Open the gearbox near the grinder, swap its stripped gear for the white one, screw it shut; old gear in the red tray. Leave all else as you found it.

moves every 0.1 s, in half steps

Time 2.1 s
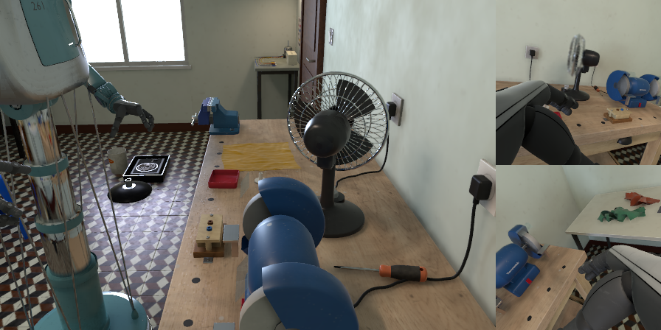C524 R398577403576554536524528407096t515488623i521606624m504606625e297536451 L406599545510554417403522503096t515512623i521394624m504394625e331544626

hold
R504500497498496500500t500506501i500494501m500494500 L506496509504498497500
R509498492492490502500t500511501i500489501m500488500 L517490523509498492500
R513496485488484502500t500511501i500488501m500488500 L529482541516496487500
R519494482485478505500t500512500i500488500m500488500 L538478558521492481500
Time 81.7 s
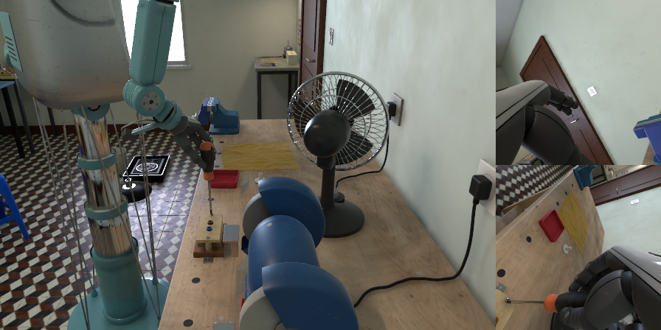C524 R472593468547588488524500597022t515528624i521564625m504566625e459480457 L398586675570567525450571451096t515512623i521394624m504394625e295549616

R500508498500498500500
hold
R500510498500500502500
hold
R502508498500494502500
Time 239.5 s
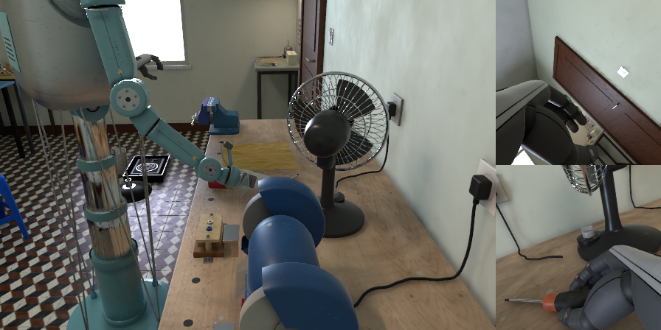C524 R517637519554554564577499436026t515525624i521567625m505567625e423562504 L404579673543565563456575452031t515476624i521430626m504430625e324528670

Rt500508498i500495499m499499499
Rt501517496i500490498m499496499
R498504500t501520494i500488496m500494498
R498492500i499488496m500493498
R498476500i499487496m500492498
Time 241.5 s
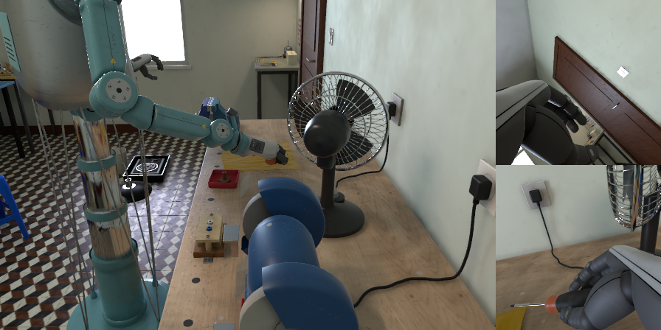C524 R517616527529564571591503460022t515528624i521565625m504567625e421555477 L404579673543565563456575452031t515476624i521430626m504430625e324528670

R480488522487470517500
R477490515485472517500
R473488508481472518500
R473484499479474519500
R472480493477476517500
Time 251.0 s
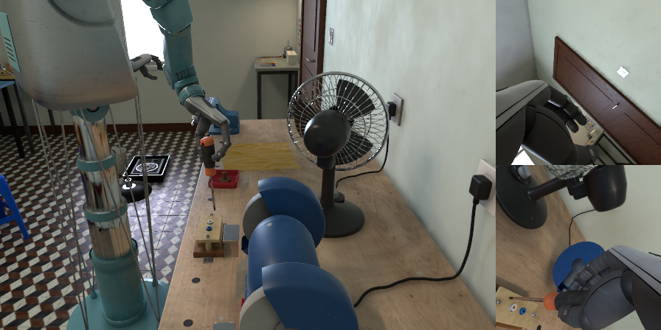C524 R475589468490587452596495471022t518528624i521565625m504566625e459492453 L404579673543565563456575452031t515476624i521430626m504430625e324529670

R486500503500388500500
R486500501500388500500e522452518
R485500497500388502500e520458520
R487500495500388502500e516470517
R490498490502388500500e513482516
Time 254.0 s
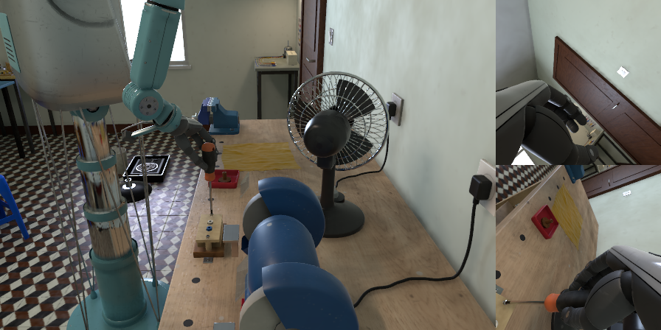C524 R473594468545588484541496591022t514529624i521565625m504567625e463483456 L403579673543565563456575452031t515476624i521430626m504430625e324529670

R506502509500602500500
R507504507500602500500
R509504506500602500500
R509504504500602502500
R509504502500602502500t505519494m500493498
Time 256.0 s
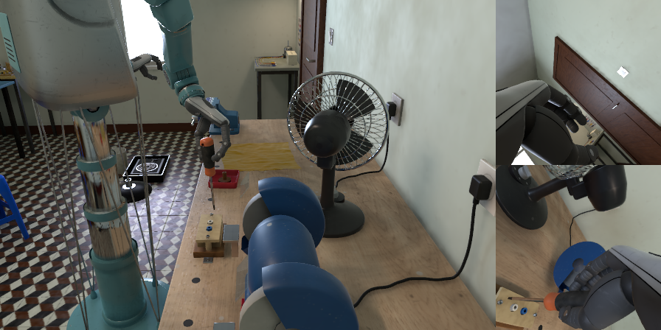C524 R475590468485588455592496461022t517528624i520565625m505566625e459492453 L404579673543565563456575452031t515476624i521430626m504430625e324529671

R487500505500388500500
R486498501500388500500t500519494
R487498497500388500500
R489500494500388500500
R492500489500388502500e516484519
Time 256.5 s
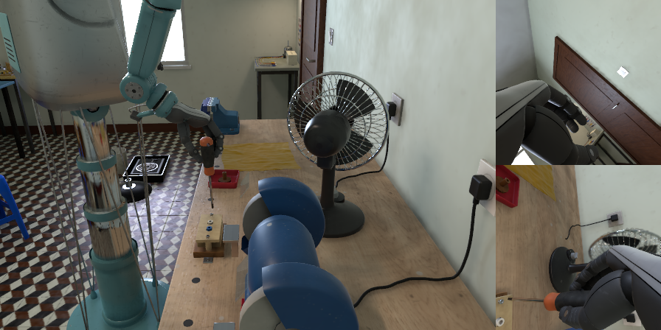C524 R473590468535588468573496569022t516528624i520565625m505566625e462481456 L404579673543565563456575452031t515476624i521430626m504430625e324529671

R493500487500388502500e516490517
R495500487502388500500e510498510
R499500486502390500500e507504507
R502500487500398500500
R502498489498412500500
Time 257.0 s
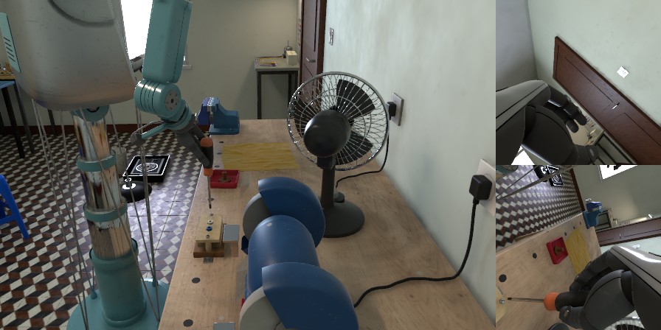C524 R472590466546588512482496598022t516528624i520565625m505566625e465481459 L404579673543565563456575452031t515476624i521430626m504430625e324529670

R502498491500432500500
R503500495500452500500
R500504498500476500500
R500508500
Rt499519494
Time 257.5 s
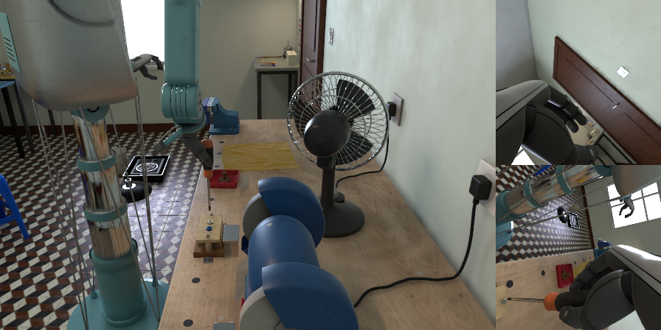C524 R473591466540588525454496589022t516528624i520565625m505566625e465482459 L404579673543565563456575452031t515476624i521430626m504430625e324529670

R500502500500500500500
hold
hold
R498504502
R498508502
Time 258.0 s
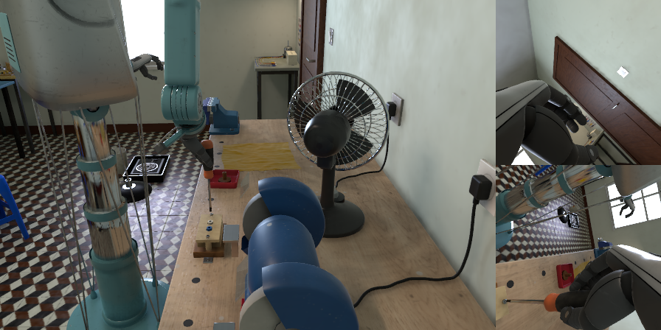C524 R472592466540588525454496589022t515528624i520565625m504567625e465483459 L404579673543565563456575452031t515476624i521430626m504430625e324529670

R498514500
R500516500500502498500
R500510500500506498500
R498504502500516500500
R499504504500538500500
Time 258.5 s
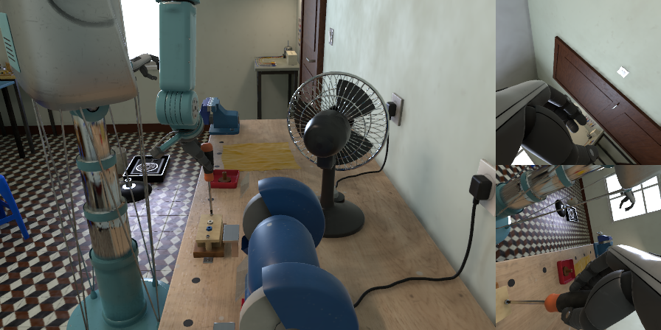C524 R472594466543588521463496593022t513529624i520565625m504567625e464485457 L403579673543565563456575452031t515476624i521430626m504430625e324529670

R499502506500562500500
R500502510500582500500t503518495i500489497m501492497
R500504512500594502500
R500502510500600502500
R504502509498602500500
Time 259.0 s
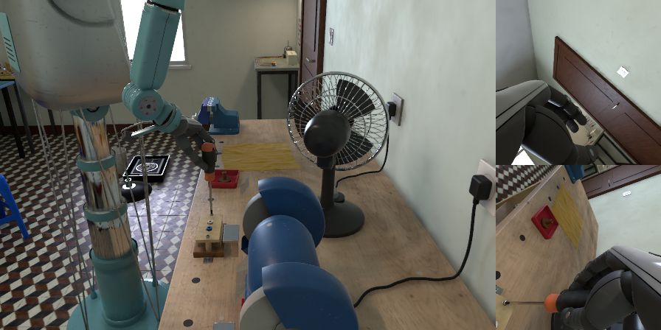C524 R473594468545588484541496591022t513528624i521564625m505567625e463483456 L403579673543565563456575452031t515476624i521430626m504430625e324529670

R508504509498604500500t504519494
R508504509500602500500
R507504505500602500500
R509504504500602502500
R511504502500602502500
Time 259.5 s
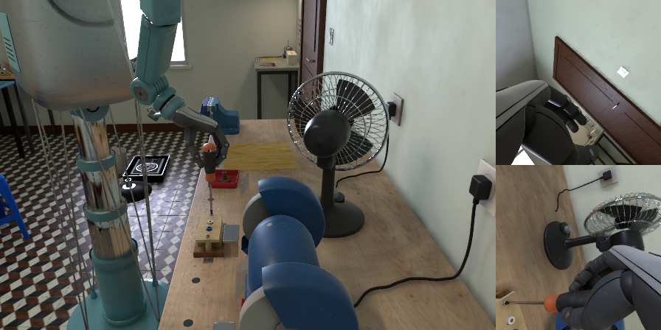C524 R475594469513588454598496520022t514528624i521564625m505567625e460488453 L403579673543565563456575452031t515476624i521430626m504430625e324529670

R510504500500602502500
R510504498500602500500
R509504496500602500500t505519494
R509504492500602502500
R509504492500600502500
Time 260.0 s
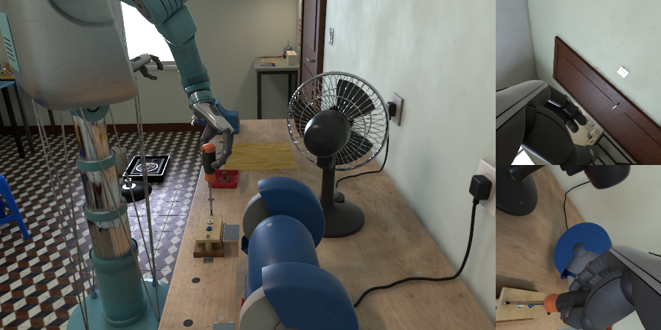C524 R476594468471588462574496433022t515528624i521564625m505567625e457500453 L404579673543565563456575452031t515476624i521430626m504430625e324529670

R505504493500588500500e493540504
R503502493500570500500
R499492494500540500500
R498480498500510500500
R498478502500480500500
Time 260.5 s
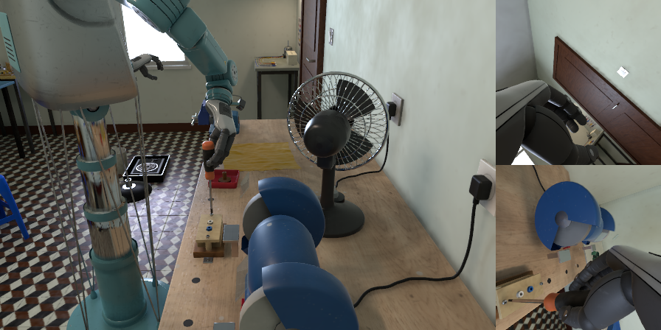C524 R476591467459588477543496410022t517528624i521565625m505566625e457503453 L404579673542565563456575452031t515476624i521430626m504430625e324528670

R497484507500452500500
R493492507500422500500
R491496508500400500500
R487498507500390500500
R485498507500388500500
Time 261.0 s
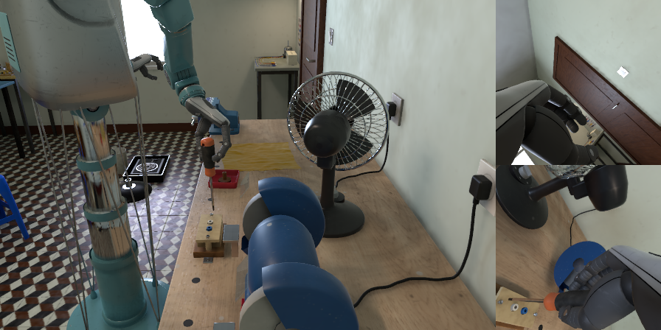C524 R475590468490588453596496471022t517528624i521565625m505566625e459492453 L404579673543565563456575452031t515476624i521430626m504430625e324528670

R487500505500388500500
R488500500500388500500t500519494m500494497
R487500497500388500500
R487500495500388500500
R490500492500388500500e518482519
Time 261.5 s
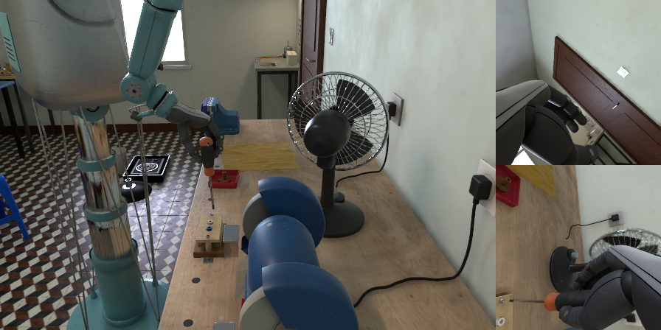C524 R473590468535588467573496568022t517528624i521565625m505566625e463481457 L404579673543565563456575452031t515476624i521430626m504430625e324528670

R494498489502388500500e516492517
R495500487502388500500e513498514
R497500484500390500500e508500509
R501498485500398500500
R504498489500412500500e497502496
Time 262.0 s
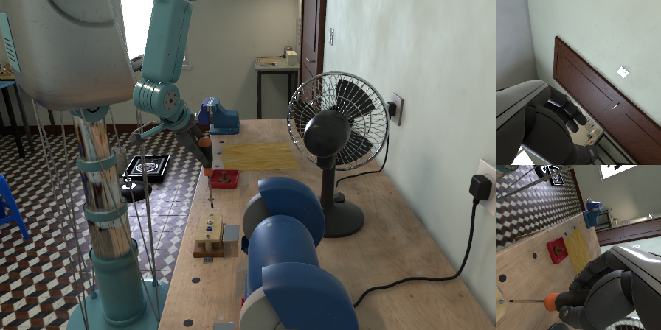C524 R472590466546588512482496598022t517528624i521565625m505566625e466481460 L404579673543565563456575452031t515476624i521430626m504430625e324529671

R502500491500432500500e497504496
R503500495500452500500
R502504498500476500500
R502508500500492500500
Rt500518495
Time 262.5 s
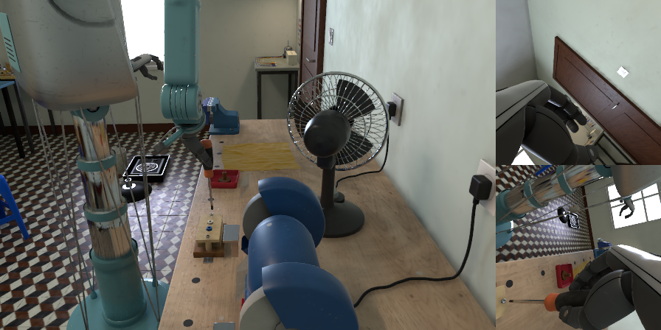C524 R472591466541588525454496589022t517528624i521565625m505566625e465483459 L404579673543565563456575452031t515476624i521430626m504430625e324529670

hold
hold
R498500500498502500500
R498502500498502502500
R500506500498500502500
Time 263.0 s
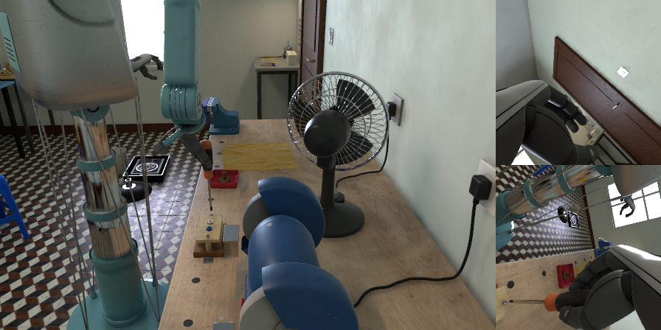C524 R472591466540589524455496589022t516528624i521565625m505566624e465483459 L404579673543565563456575452031t515476624i521430626m504430625e324529670

R500508500
R500512500
R500514500
R500510498500506500500
R500508500500518500500
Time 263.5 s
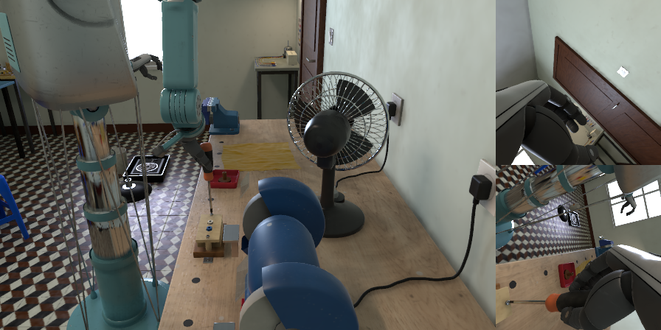C524 R472593466541588523457496590022t514528624i521564625m505567624e464484458 L403579673543565563456575452031t515476624i521430626m504430625e324529670

R499508504500540500500
R499508506500562500500
R500508508498580500500
R500508510498594502500
R502508510500602502500t504519494m500493498
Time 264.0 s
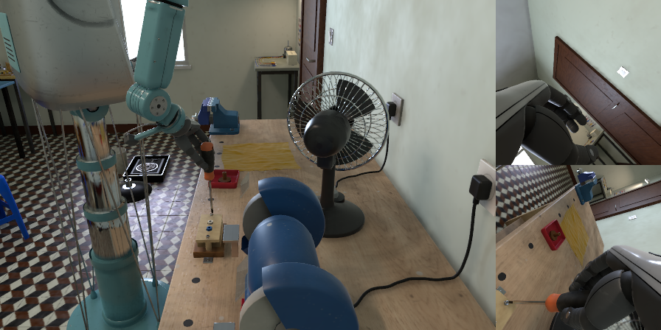C524 R472593467547588497514496599022t513528624i521564625m505567624e463483457 L403579673543565563456575452031t515476624i521430626m504430625e324529670

R506508509500602500500
R507508507500602500500
R507508507500602500500
R507508505500602502500
R509508502500602502500
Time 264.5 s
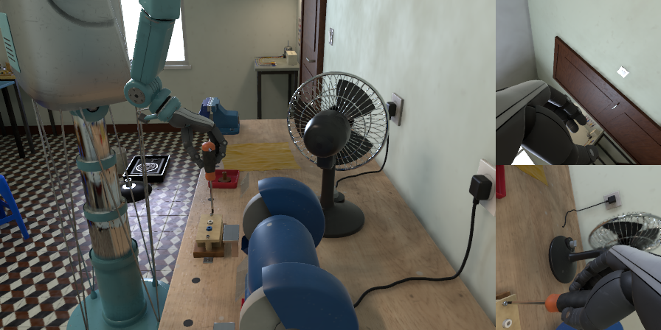C524 R474593468522588459592495538022t513528624i521564625m505567624e460486454 L403579673543565563456575452031t515476624i521430626m504430625e324529670

R510508500500602502500t505519494
R510508498501602504500
R507508496500602502500
R507508496500602502500
R509508494500602502500
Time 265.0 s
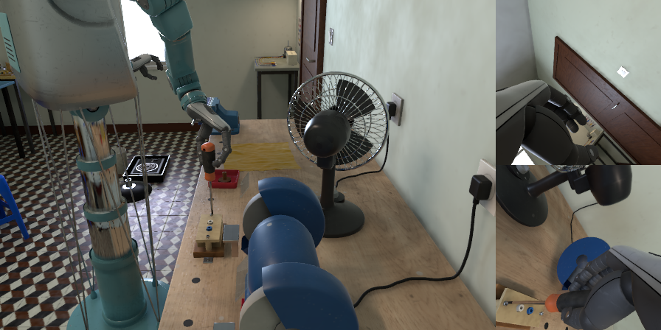C524 R476593468479589458585496448022t514529624i521564625m505567624e458496452 L403579673543565563456575452031t515476624i521430626m504430625e324529670

R506508491500600502500t506519494m500493498
R504508491502588502500
R501506494502570502500e493534504
R499496496500540502500
R495486497500512500500
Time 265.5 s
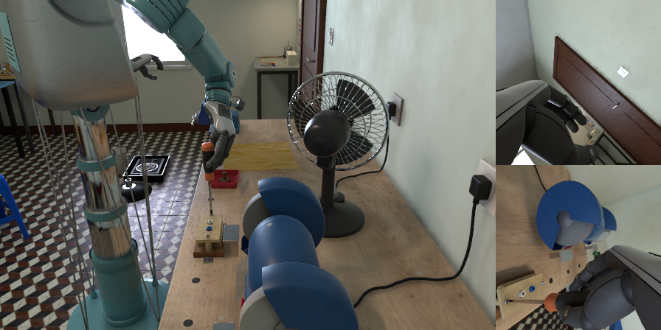C524 R476593467459589478541497409022t517528624i521565625m505566625e457504453 L404579673543565563456575452031t515476624i521430626m504430625e324528670

R498482500500480498500
R497484507500452500500
R493490507498422500500t500519494
R491496508498400500500
R487498507500390500500
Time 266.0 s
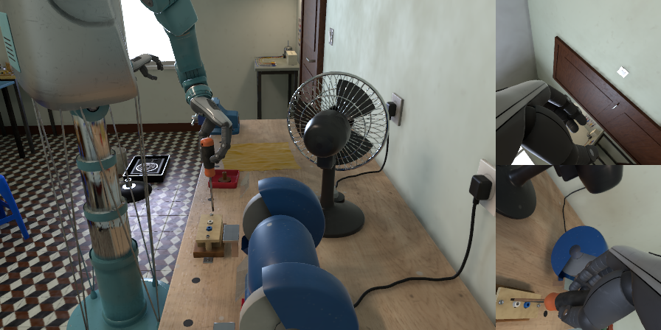C524 R475590468481588457587496452022t518528624i521565625m505566625e459494453 L404579673543565563456575452031t515476624i521430626m504430625e324528670

R487500505500388500500
R487500505500388500500
R486498501500388500500
R487498497500388502500t499519494
R489500494500388502500
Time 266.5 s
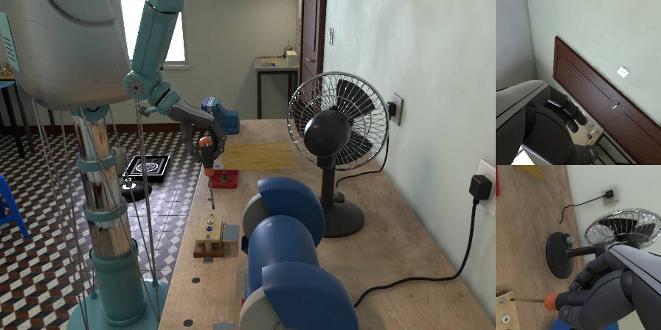C524 R473590468527588461585497552022t517529624i521565625m505566625e463482456 L404579673543565563456575452031t515476624i521430626m504430625e324528670

R490500492502388500500
R493500487502388500500
R495500487500388500500
R499500486500388500500e510504510
R501500485500398500500e505504505
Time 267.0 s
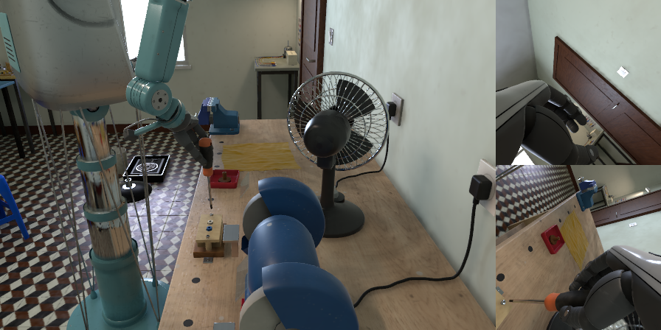C524 R472590466546589504499496600022t516529624i521565625m505566625e465480459 L404579673543565563456575452031t515476624i521430626m504430625e324529670

R503500487500414500500e502506502
R505498493500434500500e500506498
R501500494500452500500
R500504498500474500500
R500508500
